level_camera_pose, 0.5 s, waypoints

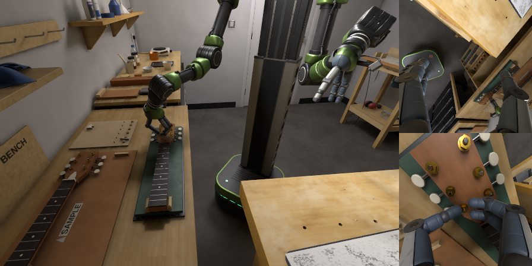R -187 503 744, 14 99 -5, 92 -15 -37, 12, tips 0 -15 129, 12 13 130, -12 14 130. L 397 258 573, -24 96 -17, -78 -29 -56, 126, tips 0 75 145, 12 -74 147, -12 -74 147. Base. Camera 557, -1 56 83, 100 2 0
R453626436514599495592485463012t500500500i500500500m500500500 L599565393476596483422471444126t500500500i500500500m500500500 B500500500

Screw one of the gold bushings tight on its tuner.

R451626437511599509576486563009t500502500i500498500m500497500
